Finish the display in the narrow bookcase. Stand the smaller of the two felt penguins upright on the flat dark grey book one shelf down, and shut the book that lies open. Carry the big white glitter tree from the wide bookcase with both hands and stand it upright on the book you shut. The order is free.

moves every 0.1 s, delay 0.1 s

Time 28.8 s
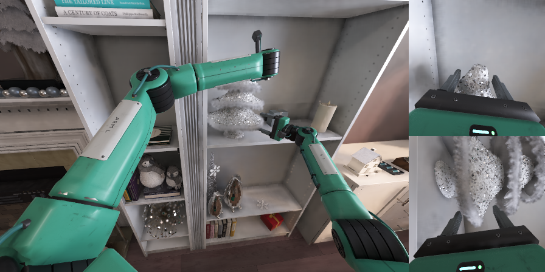C530 R571577423437500577500400500075e591594290 L543512435485508599599500515076e464521348

R498499500500500500493
L501499499500500500493
R500499497500501500493
R500499497 L500499498500501500493
R500499497500500500493 L500499498
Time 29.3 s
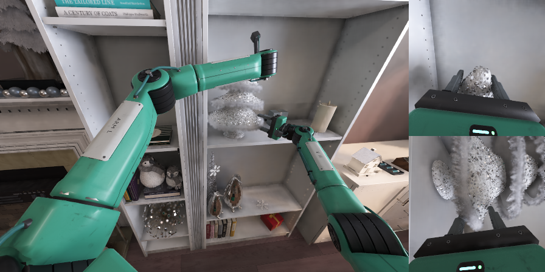C530 R570577425437500577500400500054e589592291 L543512437485508599599500515064e465522349

hold
R500498497500500500493 L500499498500500500504
hold
R500498497500500500493
hold
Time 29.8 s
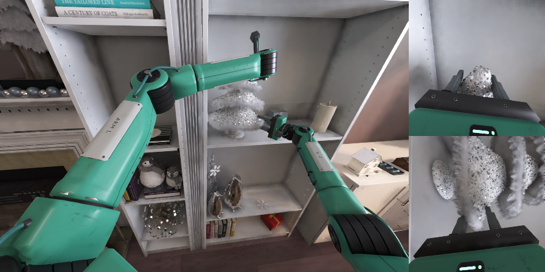C530 R570577425437500578500400500041e590593291 L543512437486508599599500514063e464522349

hold
R500498497500500500504
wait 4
L501499497
R500498496
hold
hold
hold
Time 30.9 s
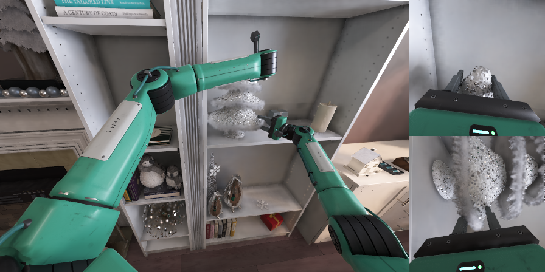C530 R570577424437500578500400500041e590593290 L543512437486508599599500514063e464522349

R500496497 L501497497
R501493496 L502495497
R503489493 L504490494
R505485490 L506486489
R508482483 L509483482
R511481475 L512483475
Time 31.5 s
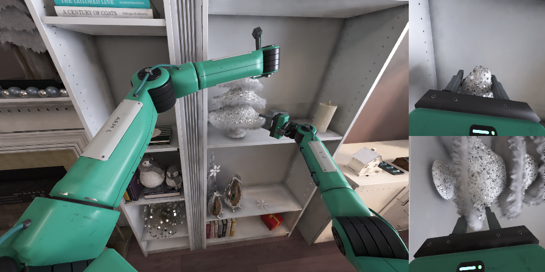C530 R571574423437500578500400500041e592593289 L544509435486508599599500514063e466520347

R512483466 L513484466
R512485460 L513486460
R509487456e524524476 L510489455
R506490453e523524473 L507491453e503488491
R501492452e522523472 L503493451e498481488
